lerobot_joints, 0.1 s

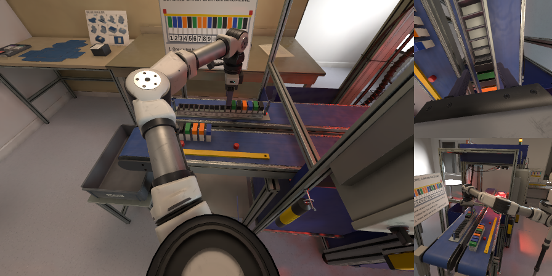R joints -33 108 93 73 72 93 -131, 843 -40 993, -1 1 -100, 100 2 -1, 62. Torso joints 605. Base. Camera 248 6 1394, 66 5 -75, 8 -100 0
{"j1.pos": -33.5, "j2.pos": 107.5, "j3.pos": 93.1, "j4.pos": 73.0, "j5.pos": 72.3, "j6.pos": 92.9, "j7.pos": -130.5, "grip.pos": 56, "t1.pos": 604.9, "forward.pos": 0.0, "left.pos": 0.0, "turn_left.pos": 0.0}

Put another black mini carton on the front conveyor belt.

{"j1.pos": -33.8, "j2.pos": 106.8, "j3.pos": 93.3, "j4.pos": 73.6, "j5.pos": 72.6, "j6.pos": 92.1, "j7.pos": -130.6, "grip.pos": 56, "t1.pos": 604.9, "forward.pos": 0.0, "left.pos": 0.0, "turn_left.pos": 0.0}
